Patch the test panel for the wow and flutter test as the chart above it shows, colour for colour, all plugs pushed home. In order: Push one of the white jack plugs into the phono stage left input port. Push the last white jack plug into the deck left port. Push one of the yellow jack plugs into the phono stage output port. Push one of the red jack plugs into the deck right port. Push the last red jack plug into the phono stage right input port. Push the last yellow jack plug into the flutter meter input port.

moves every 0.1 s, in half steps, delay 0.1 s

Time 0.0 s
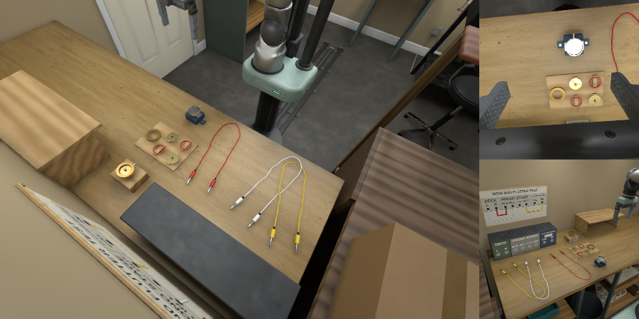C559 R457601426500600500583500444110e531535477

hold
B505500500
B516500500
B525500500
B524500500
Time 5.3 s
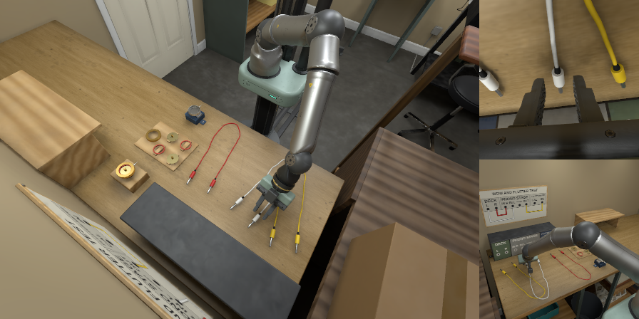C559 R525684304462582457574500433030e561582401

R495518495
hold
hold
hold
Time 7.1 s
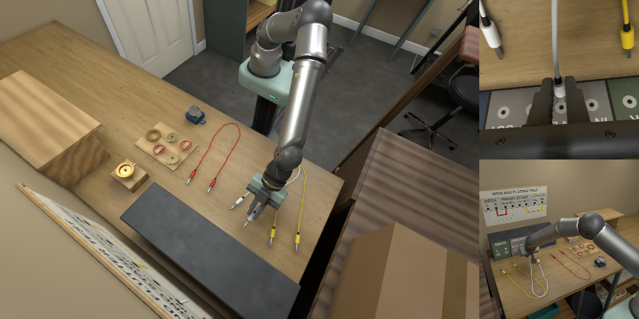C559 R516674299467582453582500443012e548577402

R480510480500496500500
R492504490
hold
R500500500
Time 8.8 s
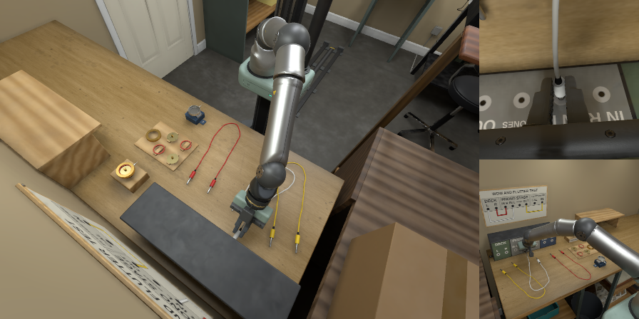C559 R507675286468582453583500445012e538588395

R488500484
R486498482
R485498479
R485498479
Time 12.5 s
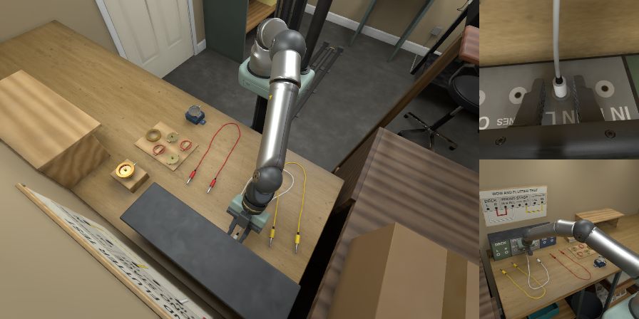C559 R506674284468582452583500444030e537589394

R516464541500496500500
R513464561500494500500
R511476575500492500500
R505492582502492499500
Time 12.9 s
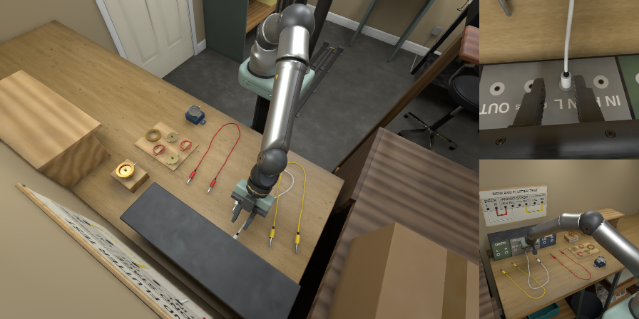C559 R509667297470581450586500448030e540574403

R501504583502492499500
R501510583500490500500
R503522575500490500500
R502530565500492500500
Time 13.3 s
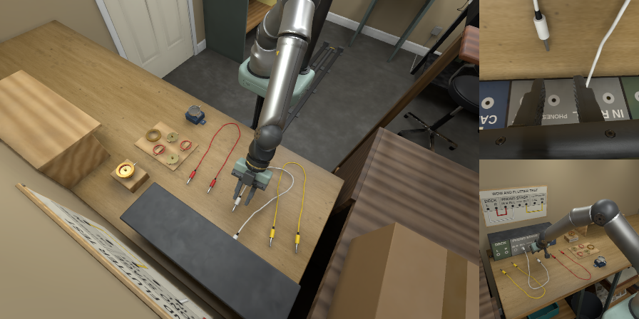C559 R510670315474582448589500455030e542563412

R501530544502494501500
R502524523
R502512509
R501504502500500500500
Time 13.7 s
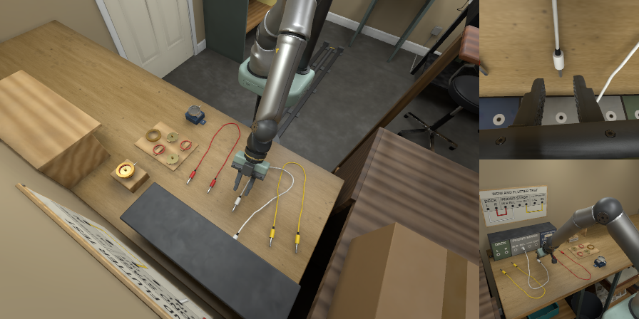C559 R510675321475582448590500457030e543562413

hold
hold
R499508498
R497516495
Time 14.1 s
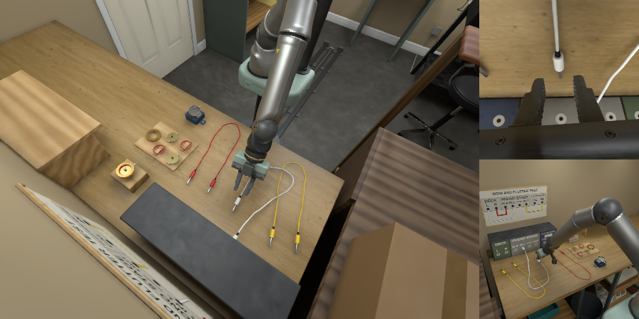C559 R510675321475582448591500458030e543563412

R496526493
R494532490
R495536488
R496534491500502500500
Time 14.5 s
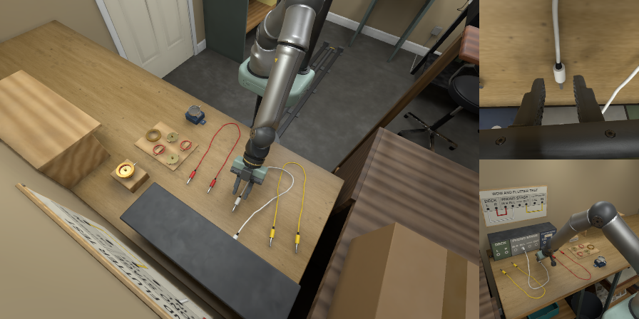C559 R509682319475582448590500457030e543568408

R498524493
R500514494
hold
R500502500
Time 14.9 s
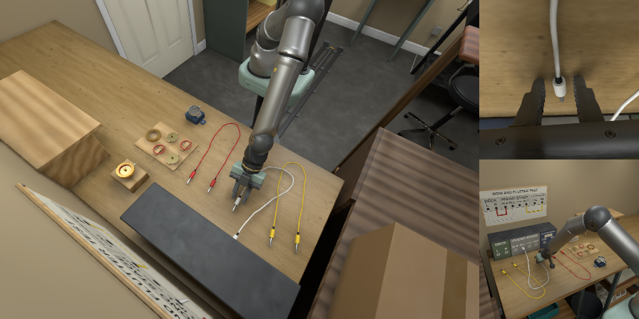C559 R508686318475582449590500457030e544571406

hold
hold
R500500500500500500470
hold
hold
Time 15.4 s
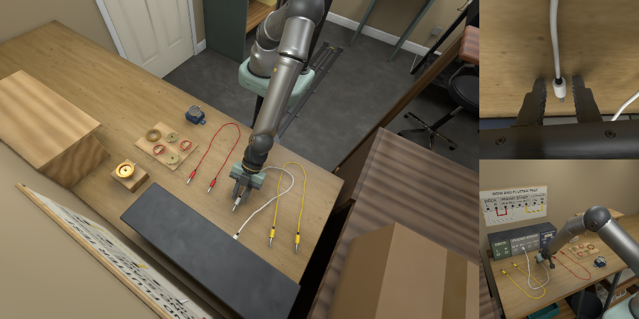C559 R508686318475582448590500457012e544571406

hold
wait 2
R502482499499500498500
R506460493
R514434485497502495500
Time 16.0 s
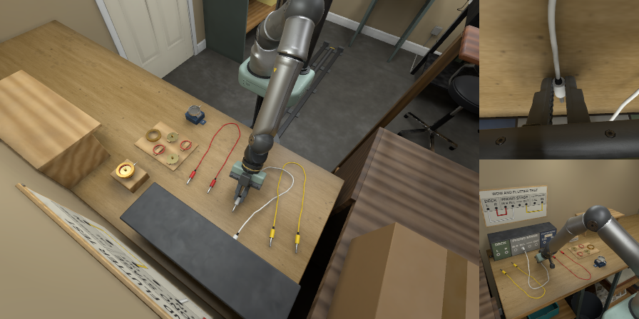C559 R509683318476582448590499456012e543568408

R528422472494504490500
R545438454493504486500
R562466436491506481500
R573488426489506480500
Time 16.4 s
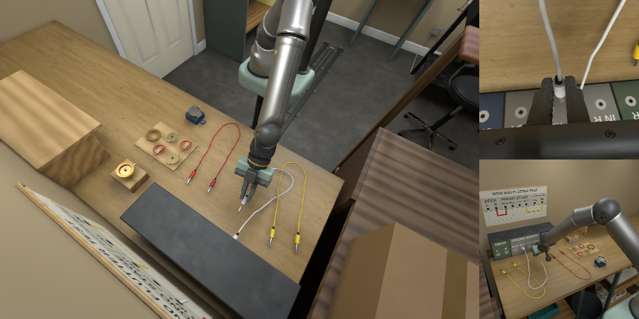C559 R517669309481581445588490454012e540565410

R575498427489506480500
R576502425487506480500
R576504425487506480500
R577508427489506479500
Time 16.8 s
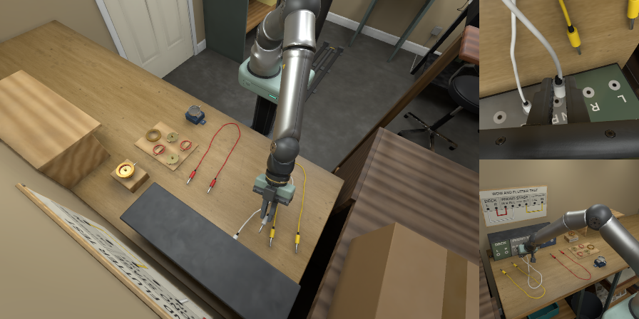C559 R533669293490578438583472451012e543574403

R574516431489506479500
R558522437488506482500
R542526443491504487500
R519520458496502493500
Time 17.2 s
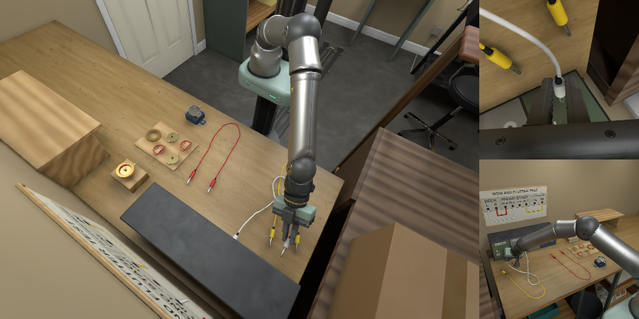C559 R547672279498575433576458450012e545584397

R501512473
R495504488498500499500
hold
hold
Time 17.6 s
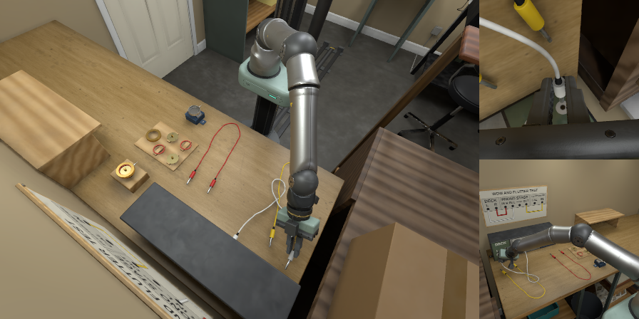C559 R549675272499573432574454451012e545592393

R494500492
R490502485
R489502480
R489500480
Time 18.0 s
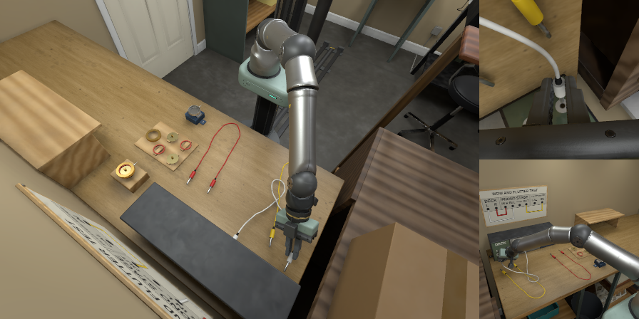C559 R547676270499573432574455450012e544595392

R489500480
R488500482
R486500482
R486500482
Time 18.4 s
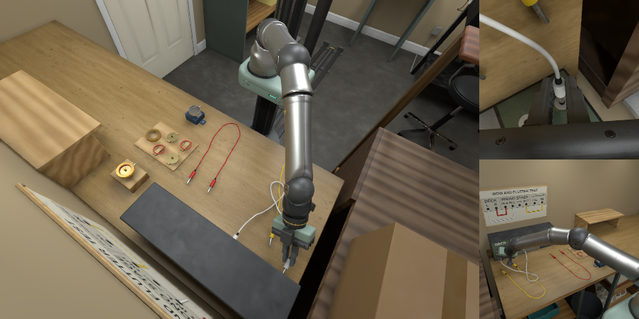C559 R545675266499573432574455451012e541600390

R487500480
R486500482
R484500481
R486500484
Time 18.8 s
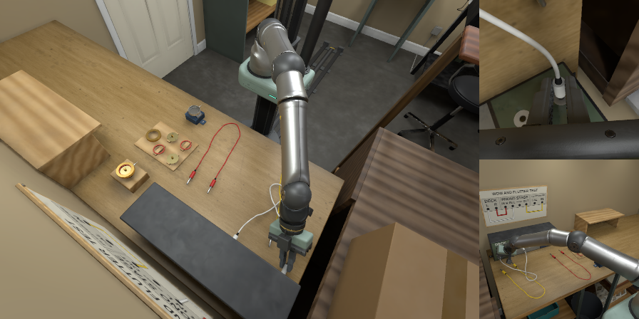C559 R542676263500574432574455451012e539606388

R482500481
R481500478
R483500479
R483500479
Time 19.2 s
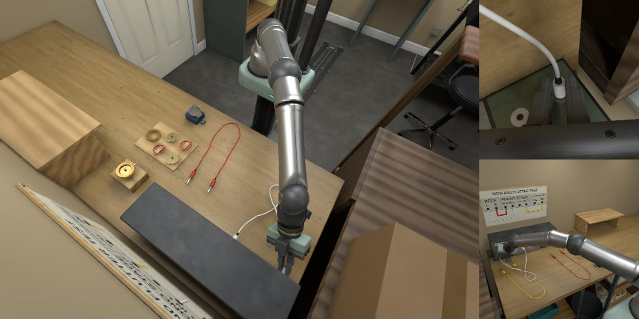C559 R541676261501574433574455451012e538611387

hold
R485500486
hold
hold
R494500492
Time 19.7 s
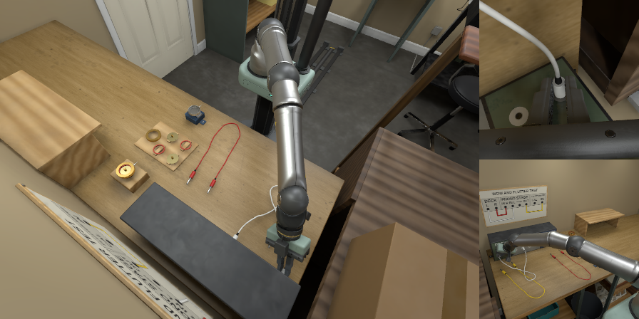C559 R541676260501574433574455450012e538612387

R500500500
R501500502
hold
hold
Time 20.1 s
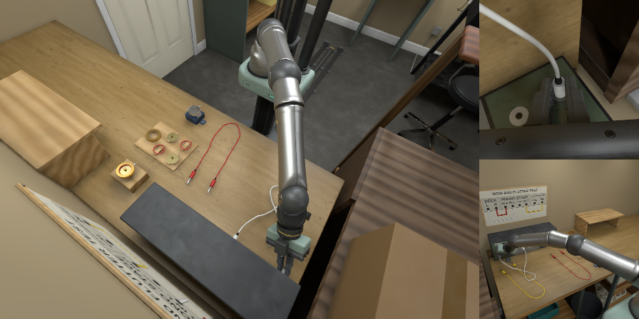C559 R541676260500573432574454451012e539609388

R499500502500500500518
hold
hold
hold
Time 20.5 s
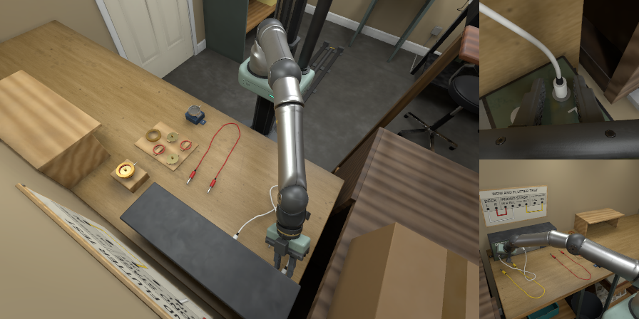C559 R541676260500573432574454451030e539609388

hold
hold
R501488513501500502500
R499476527503498505500
R497466549507494512500e502420525
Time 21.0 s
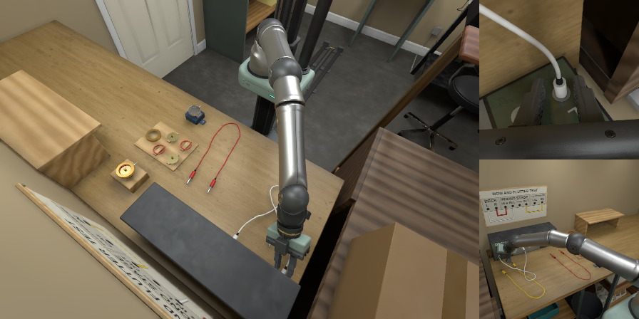C559 R541674262499573432575456451030e539602389

R497468567511492520500e510406534
R497478574512490524500
R496492571514488526500
R495506567514488526500
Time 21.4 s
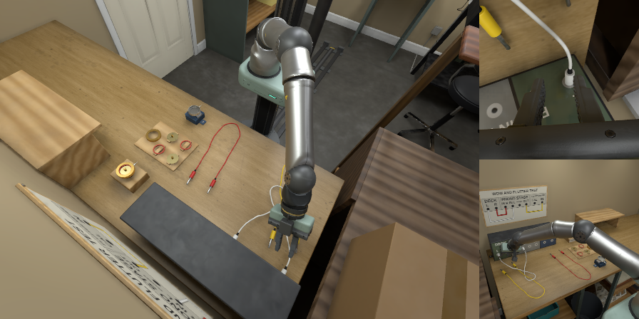C559 R540668277492578438584471454030e543584397

R494512562514490524500
R496522553514490524500
R497528545513490522500
R498526531510492517500
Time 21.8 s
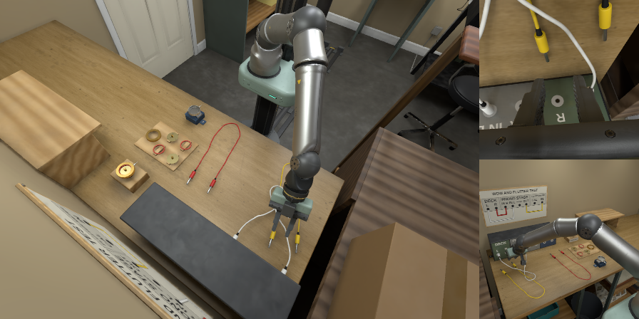C559 R540672290482581445591492459030e550578401

R497518518506496510500
R498510508503498505500
hold
hold
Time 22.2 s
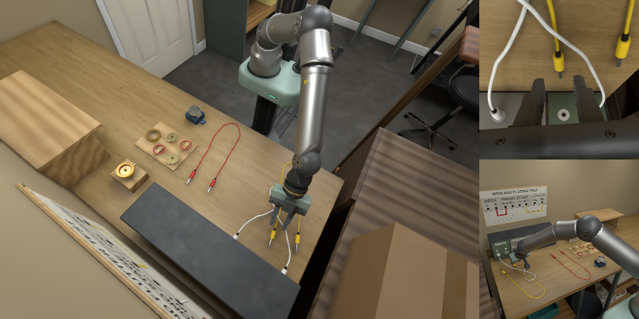C559 R539675293478582447593500462030e552579401

hold
R501508498
R499516496
R496526493500502500500
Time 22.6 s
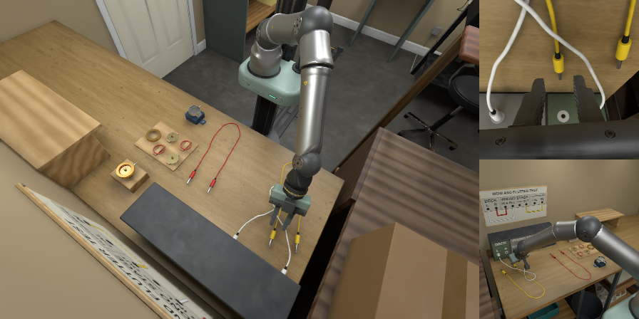C559 R539677293478582447593500462030e552580400

R494534490
R497536489
R495534488
R496524491
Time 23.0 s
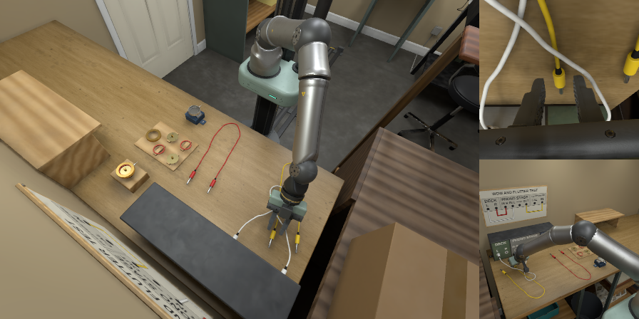C559 R538684290478582447592500461030e553586397

R499514496
R500506500
hold
hold
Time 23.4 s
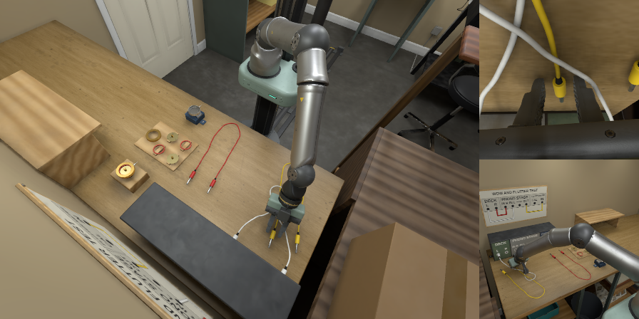C559 R538686290478582447592500461030e553588396

hold
R500500500500502500470
hold
hold
hold
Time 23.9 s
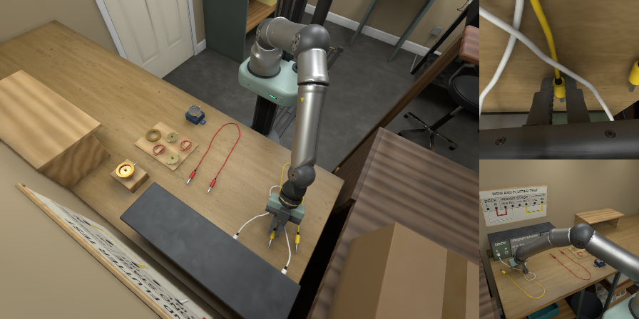C559 R538686290477582447592500461012e553588396

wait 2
R498484499
R493464502
R483440508500502500500
R474428514500504500500
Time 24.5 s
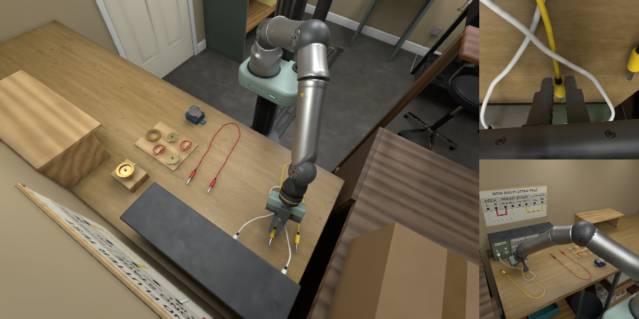C559 R536679291477582447592500460012e551583399

R456436526500506500500
R437458535500508500500
R425480540500510500500
R420494545500510500500
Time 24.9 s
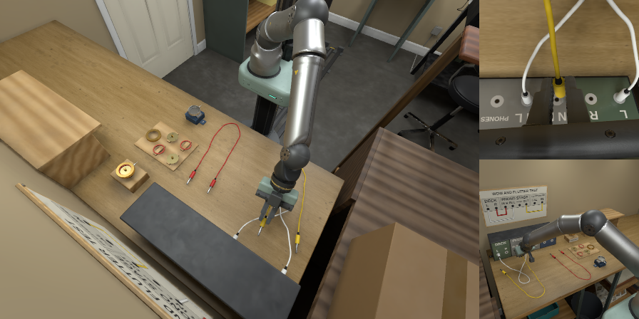C559 R523669298474582449589500455012e546572404

R419502547502510501500
R420504545502510501500
R420510543500508500500
R420518543500508500500
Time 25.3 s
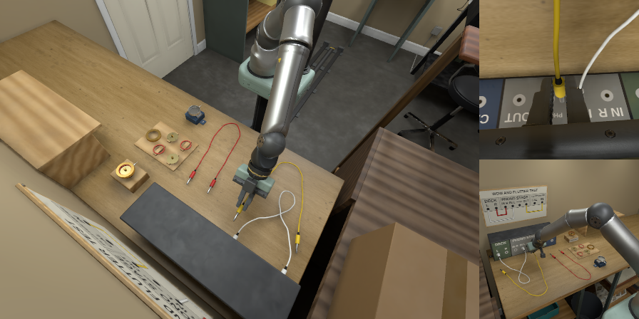C559 R505670308471582451586500449012e540568408

R431524527500508500500
R444528508500506500500
R462522494500504500500
R480512489
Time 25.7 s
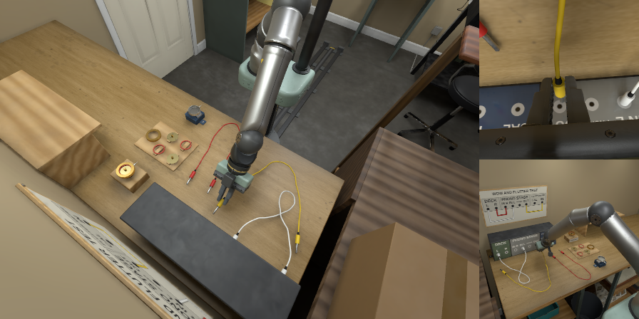C559 R493675311468582452583500445012e534570406

R492506492
hold
hold
hold
R496500493
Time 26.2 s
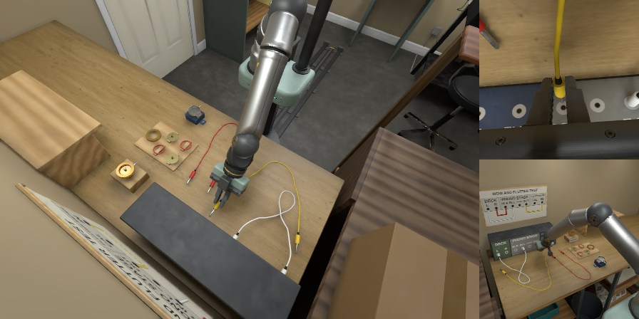C559 R492676310468582452583500445012e533571405

R491500485
R488500482
R489498480
R489498480
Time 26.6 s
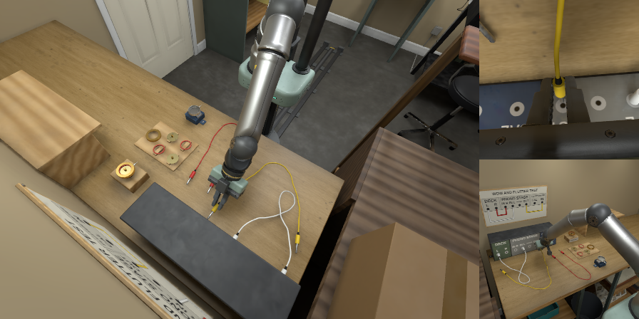C559 R490675307468582452583500445012e531573404

R488500482
R488500482
R489500480
R486500482
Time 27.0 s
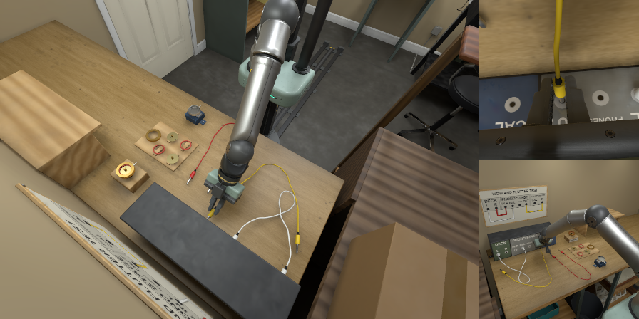C559 R487675303468582452583500445012e528576402

R486500482
R486500482
R486500482
R485498479
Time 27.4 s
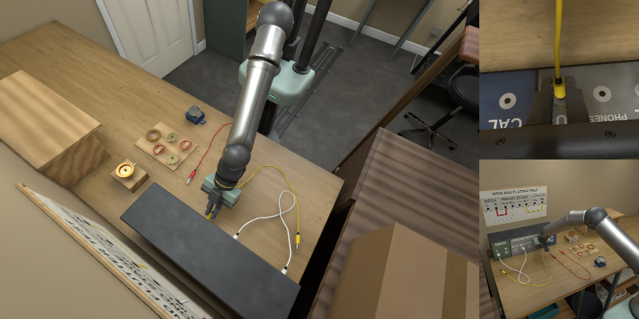C559 R485676300469583453583500445012e525579401

R483498477
R483500479
R485500479
R486498482
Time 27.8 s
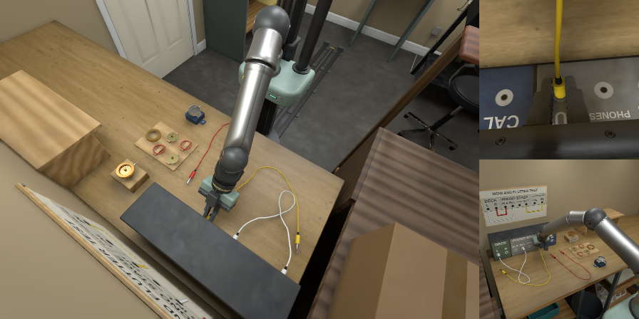C559 R484676298469583454583500445012e523581400

hold
hold
hold
R494498492
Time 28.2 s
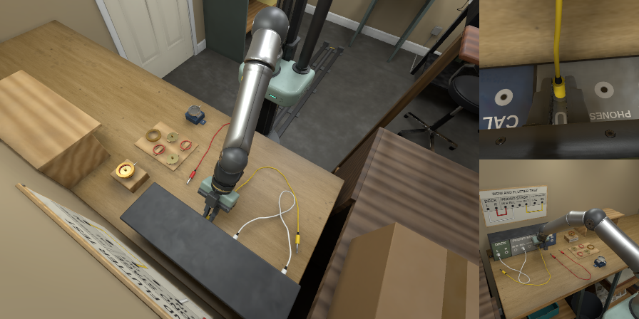C559 R484676298469584454583500445012e523581400

R500498500
R501498502
hold
hold
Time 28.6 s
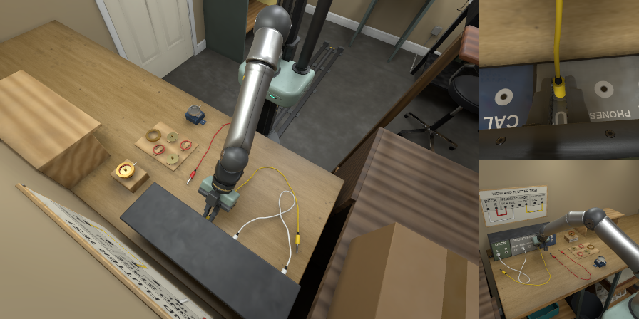C559 R484675298468582452583500445012e525580400

R499500502500500500518
hold
hold
hold
hold
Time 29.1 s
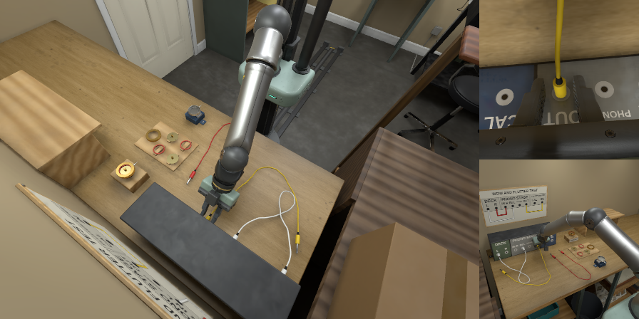C559 R484675298468582452583500445030e525580400

hold
R506486508
R511472520500498500500
R514464543500494500500
R512466565500492500500
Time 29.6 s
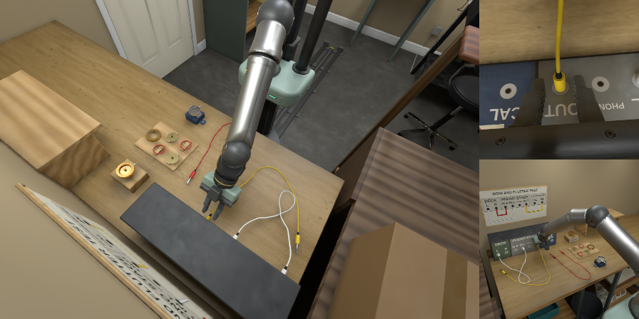C559 R486671303470582452585500447030e526573405

R505476582500490500500
R502492587500488500500
R497504588500488500500
R497510588502488501500
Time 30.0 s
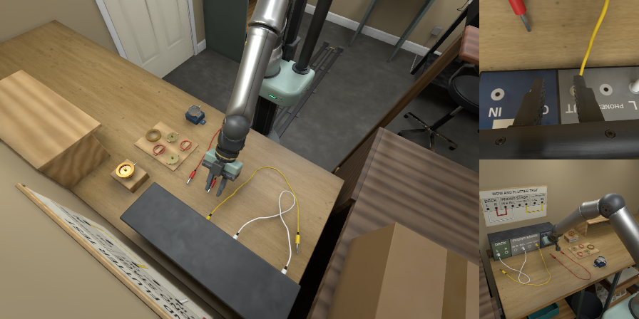C559 R487668322474581448589500454030e525560416

R497522580502488501500
R501532568500488500500
R500530546501492498500
R500522525501496498500
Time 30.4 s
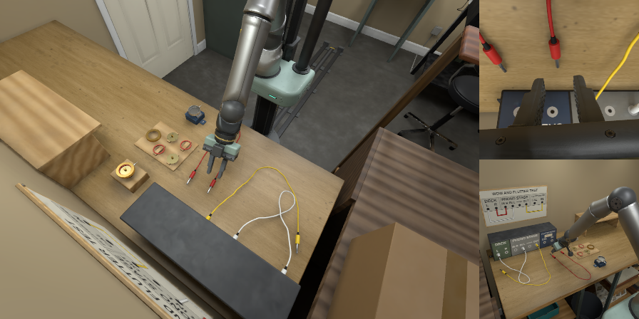C559 R487673337478582447592500462030e522556422

R499514510502498501500
hold
hold
R500500500
hold
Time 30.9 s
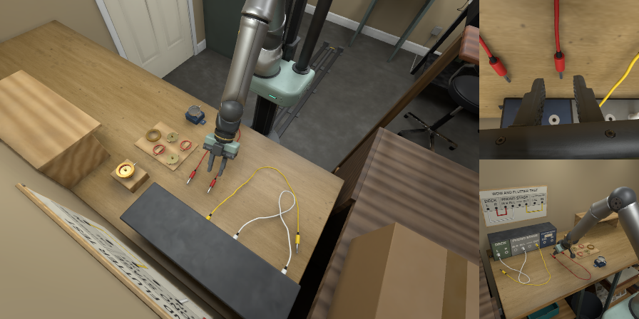C559 R487675339478582447593500462030e522556421

R501506498
R499514496
R498526491
R497534489500502500500
R495536488
